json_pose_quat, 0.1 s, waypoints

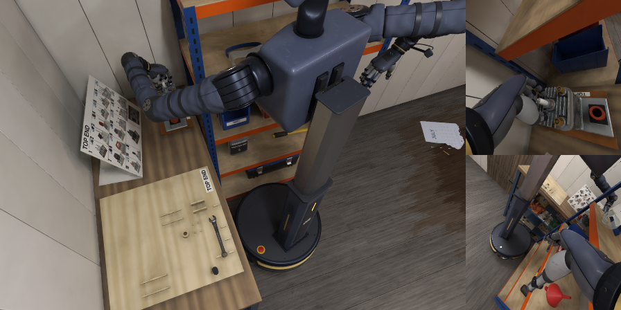R 17 -467 242, 0 0 -100, 13 99 0, 96, tips 15 -12 123, 21 106 124, 4 106 125, -13 107 122, -28 104 102. L 617 251 189, 0 0 -100, -25 97 0, 14, tips 6 -26 123, 21 -70 126, 6 -40 63, -10 -38 59, -20 -38 54. Base. Camera -417 558 1135, 47 -30 -83, -58 -81 -4
{"right": {"position": [0.017, -0.467, 0.242], "rotation": [0.001, -0.066, -0.998, -0.002], "gripper": 0.096, "thumb": [0.015, -0.012, 0.123], "index": [0.021, 0.106, 0.124], "middle": [0.004, 0.106, 0.125], "ring": [-0.013, 0.107, 0.122], "little": [-0.028, 0.104, 0.102]}, "left": {"position": [0.617, 0.251, 0.189], "rotation": [0.000, 0.124, -0.992, -0.002], "gripper": 0.014, "thumb": [0.006, -0.026, 0.123], "index": [0.021, -0.070, 0.126], "middle": [0.006, -0.040, 0.063], "ring": [-0.010, -0.038, 0.059], "little": [-0.020, -0.038, 0.054]}, "base": [0.000, 0.000, 0.000]}

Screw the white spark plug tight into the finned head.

{"right": {"rotation": [0.001, -0.064, -0.998, -0.002]}, "left": {"position": [0.617, 0.252, 0.189], "rotation": [-0.001, 0.166, -0.986, 0.000], "gripper": 0.015, "thumb": [0.005, -0.026, 0.123], "index": [0.020, -0.070, 0.126], "middle": [0.005, -0.041, 0.063], "little": [-0.019, -0.038, 0.054]}, "base": [0.001, 0.000, 0.000]}
